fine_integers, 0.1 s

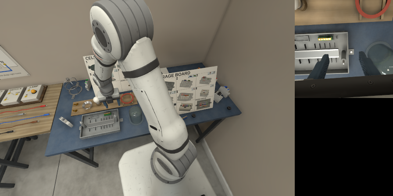R 460 187 135, 1 1 -100, -7 -100 -1, 63. Base. Head -19 53. Camera -6 126 758, 57 -20 -80, -33 -94 0
46005,18701,13490,-31326,1169,-114,6256,0,0,0,-3347,9217

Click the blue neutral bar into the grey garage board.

43828,13253,15536,-31364,747,41,6629,-1,0,0,-3347,9217
